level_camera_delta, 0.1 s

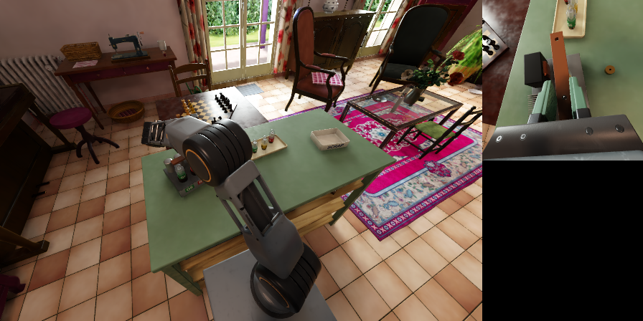R -164 469 536, 59 64 50, 64 1 -77, 23. Base. Camera 652, 0 72 69, 100 0 0

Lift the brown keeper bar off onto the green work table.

R504487485504497502477 B500500500
